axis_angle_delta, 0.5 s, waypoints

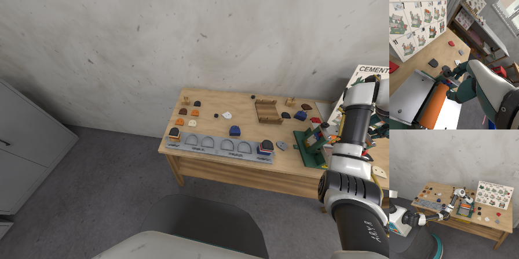R 513 -575 158, 0 -1 -100, 3 -100 1, 40, tips 15 21 124, 24 76 126, 6 75 126, -10 40 66, -22 39 59. Base. Camera 107 9 578, 59 13 -80, 19 -98 -2

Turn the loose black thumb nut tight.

position: 3.7 1.5 0.0; rotation: 0.86 0.49 0.13 0.3; gripper: 3.4; thumb: 0.0 0.0 0.0; index: -0.1 -0.8 -0.1; middle: 0.0 -0.2 0.0; ring: 0.0 0.0 0.0; little: 0.0 0.0 0.0
base: 0.0 0.0 0.0
